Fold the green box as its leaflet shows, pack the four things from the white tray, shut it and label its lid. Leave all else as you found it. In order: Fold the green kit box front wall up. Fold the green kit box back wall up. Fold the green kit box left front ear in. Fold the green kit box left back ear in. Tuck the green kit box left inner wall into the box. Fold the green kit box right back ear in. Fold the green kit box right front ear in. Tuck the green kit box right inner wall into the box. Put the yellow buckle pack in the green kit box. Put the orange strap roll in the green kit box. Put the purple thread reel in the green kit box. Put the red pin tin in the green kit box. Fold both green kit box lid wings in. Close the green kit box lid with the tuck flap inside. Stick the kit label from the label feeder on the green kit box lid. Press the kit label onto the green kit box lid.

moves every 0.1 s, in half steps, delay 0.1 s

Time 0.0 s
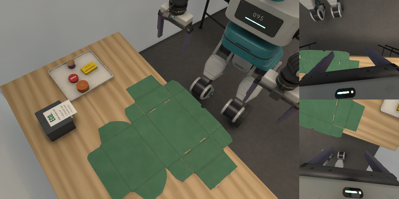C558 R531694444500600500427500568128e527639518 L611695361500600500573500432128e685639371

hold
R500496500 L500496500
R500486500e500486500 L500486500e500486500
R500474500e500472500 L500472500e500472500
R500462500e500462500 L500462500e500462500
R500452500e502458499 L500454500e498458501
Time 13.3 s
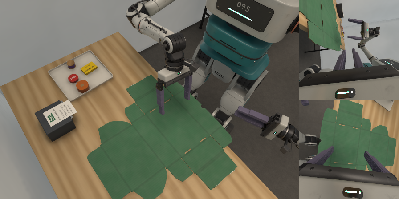C558 R532710374510593464420486441128e494671462 L595711370412500548500400500026e694648347

R499524488496500508460 L500516500
R499546476494500515460 L499530498
R500556470492502516460 L497536500
R498552471491502517460 L496536498
R497552472491500517460 L497536500
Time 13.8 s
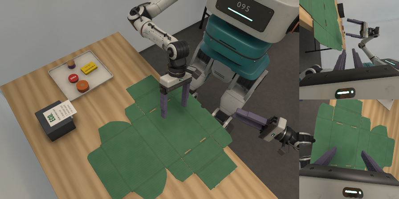C558 R532719369501592460422476443086e497675460 L595717370412500548500400500026e690653345

R497552472491500514460 L496534498
R497554472492502513460 L498536497
R499552476494502509464 L498536497
R501548484496500505500 L496536498
R501544494 L496536498e472522493
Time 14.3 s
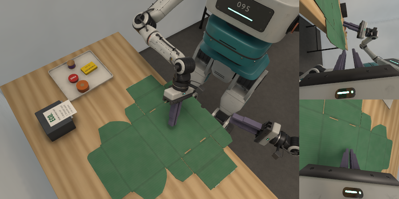C558 R531733362490589455425463445000e502681458 L594727369412500548500400500026e684660343

R500526500 L496534498
L498536497
R501510504 L498534497
R502510506 L496530498
L496520498
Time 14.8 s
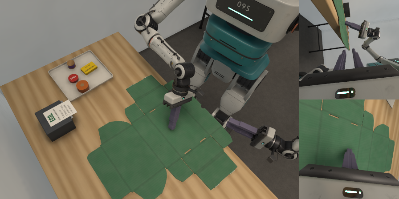C558 R531737361489588453425462445000e502682459 L593736369412500548500400500026e677667343

R505510506
L502504499
hold
L500500500
hold
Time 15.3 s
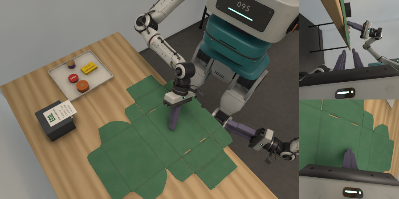C558 R531737362489588453426461446000e503682459 L593738369412500548500400500026e677668343

L496500498500500500497
L477500500
L456500501
L444500502500500500497
L447500500500500500477
L467500500
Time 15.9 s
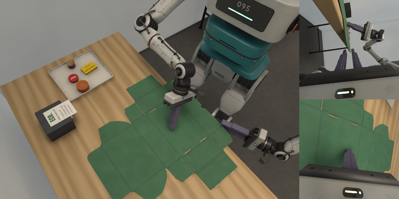C558 R531737362489588453426461446000e503682459 L584738369412500548500400500010e672670342

hold
hold
R506508505
R506486505
R506460505503500498510 L492498499
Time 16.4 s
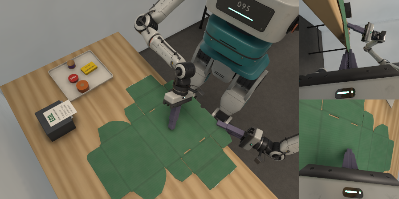C558 R532736362489588454426462445000e502682459 L582738369412500548500400500003e671670342

R496426508502504493508 L500492503504502502500
R491406517503508488510 L508484504508504507500
R485414529507516472500 L509480506510504507500
R484430535510524457513 L508478507510504507500
R483442541512530450500 L509478506512506509500e489504498
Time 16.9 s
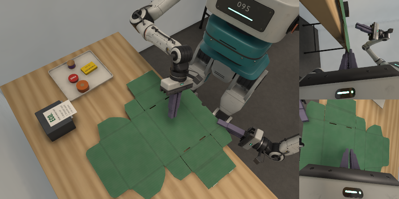C558 R529713369505591459412485456013e497675461 L583734370414492550505400493003e671670342

R480446543514530449508e476486538 L509480506510506510500
R474450545513530448500 L508480504509506508500
R472450546511530449504 L508480504510506507500
R472454549512530450500 L510480503512506509500
R469458549512530450504 L510480503512504509500
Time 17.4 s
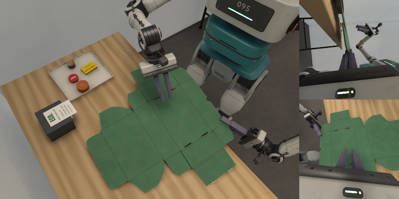C558 R521700382537585464407533484025e491673473 L585729371418481554511402483003e669672342

R466462548512528450500 L510480503510504507500
R465464549512528450504 L510480503510504507500
R462466549512530450500 L510480500510506507500
R458470547511530449503 L510480500510506507500
R454474545511530449500 L510480500510504507500
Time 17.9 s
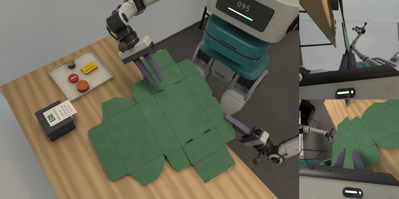C558 R512691394561568459429570510032e490674488 L588724371421473555514405474003e668673342

R451478545512528450504 L510482500510504507500
R447486543511528452500 L510486500509506506500
R443494538511530452504 L510490503506506505500
R440504530512530450500 L508494504504504505500
R439516522512528453505 L506496505502504503500
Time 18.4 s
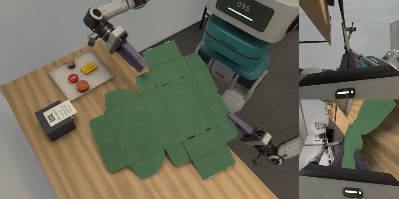C558 R497688404573541445474591533040e492676500 L590721372425466557517407467003e668674343

R438538507507520467500 L506498505501506502500
R442554494504510482500 L506500505
R463542491502504493500 L504500502
R482522493
R493508498501500502500
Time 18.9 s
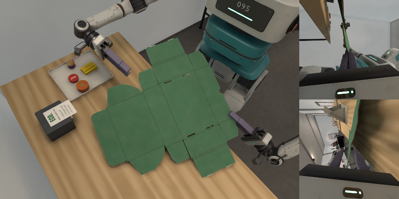C558 R485697404574530439494592538045e492678494 L592721372426466559516407466003e667674343

hold
hold
hold
R521510481500500500495
R541522461502500499490
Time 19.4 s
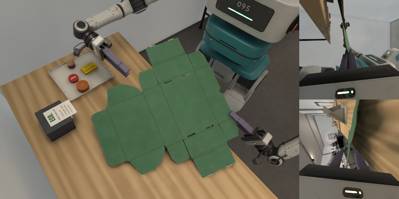C558 R486698403574530439494592539045e493679493 L592721372426466559516407466003e667674343

R551526454
R548524454502502499496
R548526454500502497500
R549526455499502498494e512518489
R550524457e513516490
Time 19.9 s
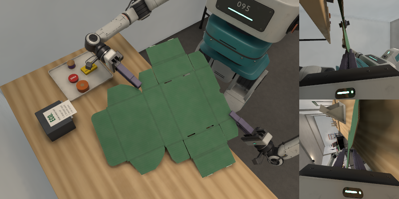C558 R499705390574529439496592539024e497685490 L592721372426466559516407466003e667674343

R545520461500500500476e515518486
R529512475
hold
L497498502501502502500
R503500498498500501500 L496496501502502499500
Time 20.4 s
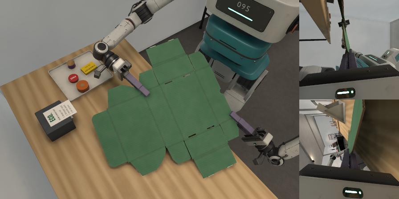C558 R505708385574529439496592539003e499687487 L592721372426466558516407466003e668674343

R499500488491492512500 L492486496505506481500
R495500476481484525500 L488478491512512463500
R495498474477480533500 L486476488513514455500
R498498474475480534500 L483474488515512454500
R499498476474480532500 L480476487517512452500e535446496
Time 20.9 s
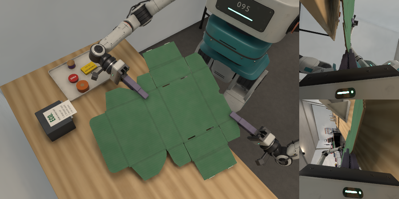C558 R503707380575535444473594522003e497684478 L590716369423484562484411457003e675660339

R500500477473480533500 L475478487517512452500e530452500
R501500479473480533500 L472480486517510452500
R503502480473482533500 L469480486518510451500
R504504482471482532500 L466484485518508451500e497470492
R507502482471482532500 L465488487518508451500
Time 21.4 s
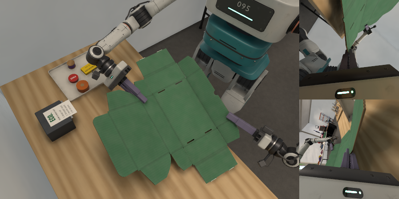C558 R502708375573543446445583493003e497681472 L584712365427508568444436448003e679649338

R506504485471482532500 L464492485519506453500
R508508487471484532500 L461494485519506453500
R507510490470484530500 L459498486521504454500e454490482
R508510491470484530500 L459502486521504454500e447492483
R508514491469486531500 L458506484521504454500e437496483
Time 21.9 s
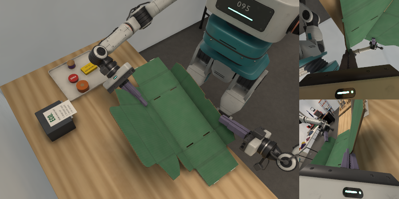C558 R502709372567549444427559464003e498682473 L576711360438525574421477442003e669645334

R507516492469486531500 L456510485521502454500e434502485
R508518494470488530500 L456514485522500456500e425508487
R509520496470488530500 L458520484522500456500e418506492
R509522496469488529500 L458522484522500456500e415514497
R508524497471488527500 L458526484523498455500e415530504
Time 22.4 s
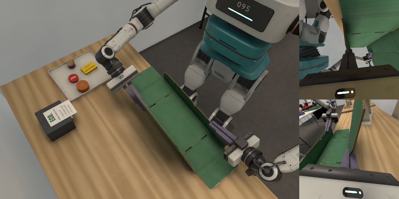C558 R503714370559549436421523444003e500688478 L566716355451532581421523443003e649647331

R502528493476490518500 L459532486523498455500e411542512
R497530490483492508500 L461534485523496455500
R496526488490494503500 L466532488521494461500
R496522488493494500500 L470528490519494468500
R497520490494494499500 L474524492517496472500
